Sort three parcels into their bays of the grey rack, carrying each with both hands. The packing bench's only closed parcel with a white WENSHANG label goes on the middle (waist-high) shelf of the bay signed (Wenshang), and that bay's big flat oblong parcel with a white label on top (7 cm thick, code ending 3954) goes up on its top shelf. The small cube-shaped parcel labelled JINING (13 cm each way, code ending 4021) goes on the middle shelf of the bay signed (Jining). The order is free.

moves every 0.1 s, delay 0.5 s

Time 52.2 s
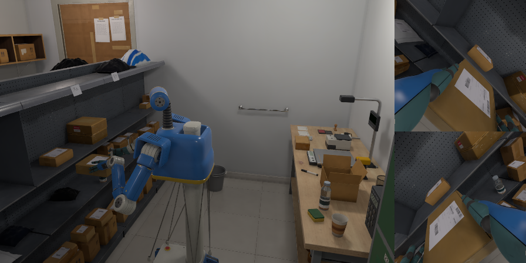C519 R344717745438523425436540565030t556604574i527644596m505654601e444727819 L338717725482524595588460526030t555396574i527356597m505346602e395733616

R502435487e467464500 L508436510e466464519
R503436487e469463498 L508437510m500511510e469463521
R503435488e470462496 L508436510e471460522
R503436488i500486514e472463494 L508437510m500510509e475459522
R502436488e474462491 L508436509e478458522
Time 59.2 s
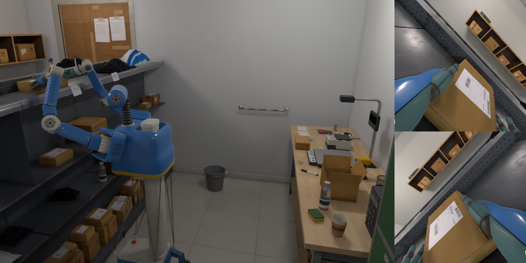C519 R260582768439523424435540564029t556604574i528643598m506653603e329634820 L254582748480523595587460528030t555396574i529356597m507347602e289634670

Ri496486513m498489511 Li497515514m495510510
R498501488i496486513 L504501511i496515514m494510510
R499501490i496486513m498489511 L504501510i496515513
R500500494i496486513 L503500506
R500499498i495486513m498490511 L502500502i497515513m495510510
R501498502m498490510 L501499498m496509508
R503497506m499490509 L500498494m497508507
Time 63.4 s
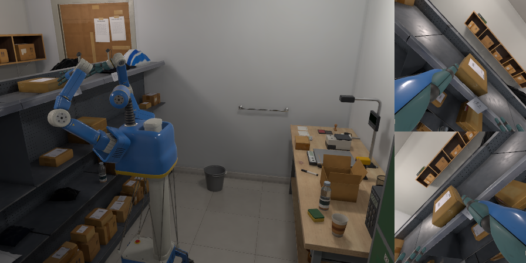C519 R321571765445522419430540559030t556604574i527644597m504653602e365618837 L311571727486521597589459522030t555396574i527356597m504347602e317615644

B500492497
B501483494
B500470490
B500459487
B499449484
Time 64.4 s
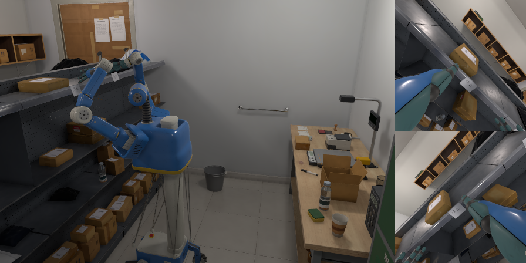C519 R347571784443522421431539561030t556604574i527644597m504653602e392618856 L336571746488520597589459519030t555396574i527356597m504347602e340615664

B497432478
B497434478
B498439480
R502499502 B498444482
B499453485
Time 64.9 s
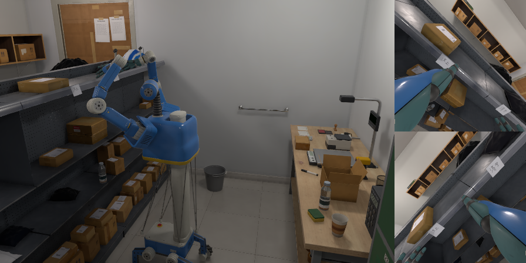C519 R364571828437521425436540565030t556604574i527644597m504653602e412618890 L350571791495522598591460513030t555396574i527356597m504347602e345615702

B499462487
B499472490
B499482494
hold
hold
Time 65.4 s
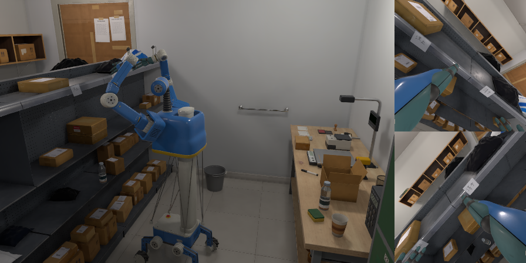C519 R382571865431520430441540570030t556604574i527644597m504653602e434618922 L366570828503522598591460506030t555396574i527356597m504347602e354615739

hold
hold
hold
hold
hold
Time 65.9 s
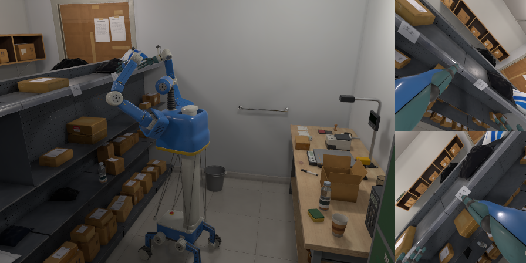C519 R389571875430521432442540571030t556604574i527644597m504653602e443617934 L371570839505522598592460504030t555396574i527356597m504347602e358616753

hold
hold
hold
hold
R498504499500500499500 L499504499500500499500
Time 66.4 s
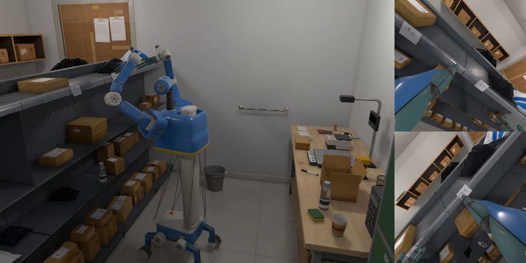C519 R387571873430521432442540572030t556604574i527644597m504653602e443618934 L370570838505521598591460504030t555396574i527356597m504347602e358615754

R496511501499499498500 L497511502
R491523504498498497500 L493523505499500497500
R486533506498498496500 L489534508498500495500
R482542507498498494500 L485543510498500494500
R479548507497497493500 L484549511498500493500
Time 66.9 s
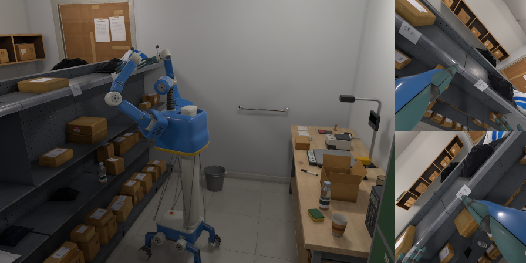C519 R388571874430521432443540571030t556604574i527644597m504653602e443618935 L370571838505521598591460504030t555396574i527356597m504347602e358615754

R478551507497496493500 L483551510497500493500
R478551508497496493500 L484551510497500493500
R479550508497497493500 L484550510497500493500
R479551508497497493500 L484551510497500493500
R479551507497497493500 L484551510497500493500
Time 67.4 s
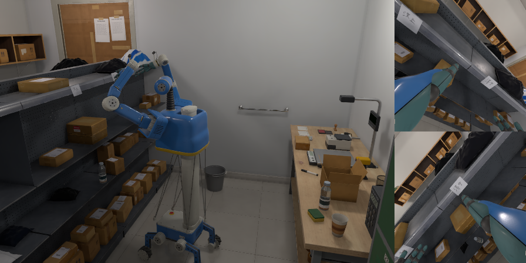C519 R381587876434524429444547568030t556604574i527644597m504653602e443627940 L364587842507523597588453505030t555396574i527356597m504347602e353623751

R479551507497497493500 L484551510498500493500e496525488
R482552506498497494500 L486552509498500494500
R485553505498498495500 L489553507498500495500
R491553504499499497500 L493553504499500497500
R495555502 L496555502499500498500
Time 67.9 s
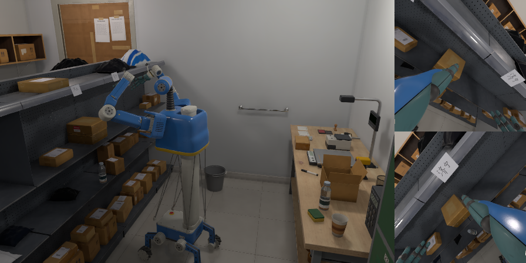C519 R369614880441527424446557562030t556604574i527644597m504653602e443645948 L355614847510526596582443507030t555396574i527356597m504347602e348637745

R499555501500500499500 L499556501
R501555500 L501555500
R501555500 L501555500
R500553500 L501553500
R501540500 L501540499
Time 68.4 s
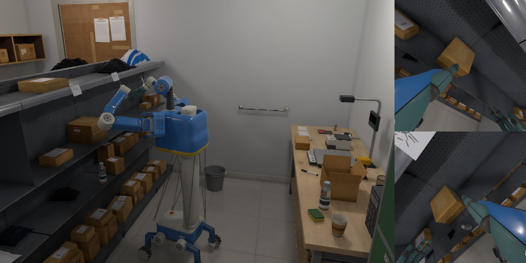C519 R361639883447528420449564557030t556604574i527644597m504653602e445662952 L349639851512528595576436509030t555396574i527356597m504347602e347650738

R501524500 L501524499
R501515500 L501515500
R501514500 L502514502499501501500e491544514
R501514500 L503513503e487588534
R500514500 L500512500500500500500e496613552
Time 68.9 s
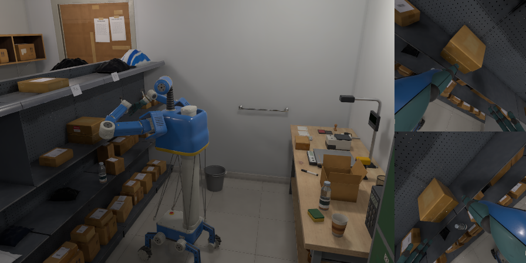C519 R360671884447529420449565557030t556604574i527644597m504653602e455677954 L349671852513528595576435509030t555396574i527356597m504347602e348663731

R499514500 L497511499501499500500e512611565
R501511500 L498508498501499499500e519580556
L501503498500499499500e513538532
hold
L502498499
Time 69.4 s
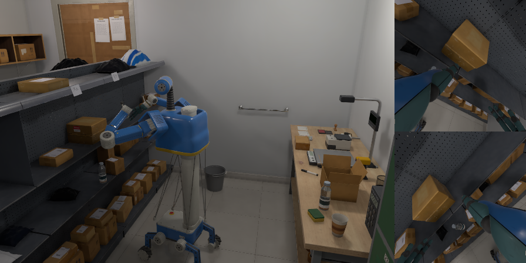C519 R361679884447529420449564557030t556604574i527644597m504653602e459683954 L350679853514529595577436508030t555396574i527356597m504347602e346682736

hold
hold
hold
R500499500 L500499500
R499499500
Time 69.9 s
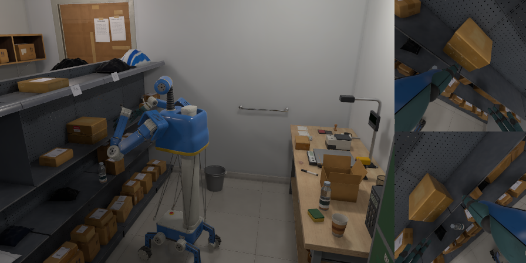C519 R361683884447529420449565557030t556604574i527644597m504653602e460685953 L348682852513528595576435509030t555396574i527356597m504347602e352716757

hold
hold
hold
hold
R501504500 L500505500
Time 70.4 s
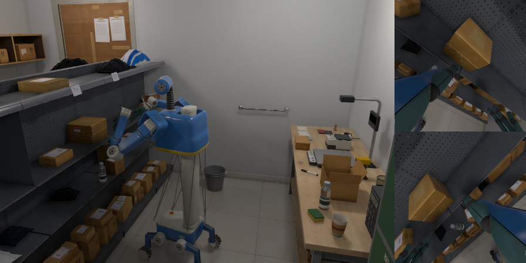C519 R360684884447529420449565557030t556604574i527644597m504653602e460685953 L348682852513528595576435509030t555396574i527356597m504347602e351716757

R499512500 L499513500
R497525501 L497526501
R496536502 L496536502
R495546503 L494547503
R494553503e510526493 L494554503
R494555502500500501500e510527492 L494557503
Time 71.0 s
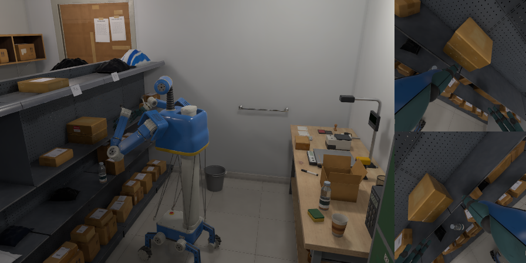C519 R360685884447529420449565557030t556604574i527644597m504653602e460686953 L348684852513529595576435509030t555396574i527356597m504347602e352716756

R496556501 L496557503500499501500
R500554498501501501500 L501555503500500502500e534518484
R504553495501501502500 L507554503501500502500e535515486
R510551491501501503500 L513551503501500503500e537515488
R513547488501501504500 L517547503502501504500e537514491
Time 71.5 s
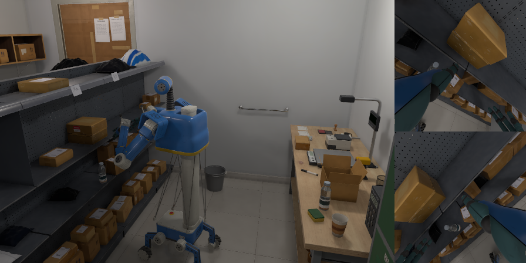C519 R357707886447529420449565557030t556604574i527644597m505653602e464696951 L345707854513528595576435509030t555396574i527356597m504347602e365728748

R514543488502502504500 L518543503502501504500e533512493
R512538489502501503500 L516538502501501503500
R508526492501501502500 L512526501501500502500
R505516495 L507516500
R503507497 L503507500500500501500
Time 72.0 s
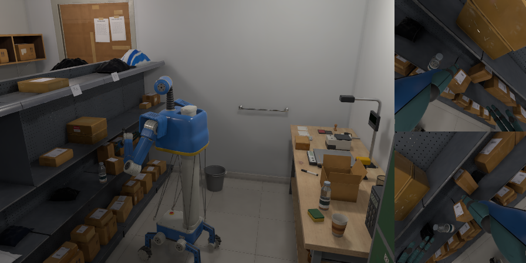C519 R357733884446528420447562558030t556604574i527644597m505653602e471711944 L346733856512528595578437508030t555396574i527356597m504347602e384737740

hold
hold
hold
R496502500500501501500 L497502501
R491506500500502501500 L491506504500501500500
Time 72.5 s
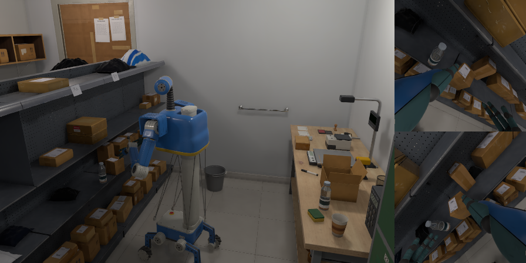C519 R362750880443526422445559560030t556604574i527644597m505653602e479723936 L353750857512526596581441506030t555396574i527356597m504347602e397742737

R483512500501504500500 L483512508500503500500
R474517501501506499500 L475518511500504500500
R468523500500508500500 L468523513500504500500e469492511
R465527501500509500500 L465526515499505500500
R467527502501507500500e475519477 L467526515499504500500
R470526505501506500500e475512483 L471527514500503500500
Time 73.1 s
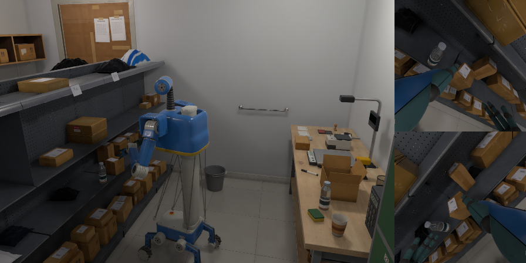C519 R361751880442526423445558560030t556604574i527644597m505653602e478725934 L352751858512527596581442506030t555396574i527356597m504347602e396742738

R476526507 L477526513
R479526509 L480526512
R481525510 L482525512
R482524510 L483524511
R484522509 L484522509
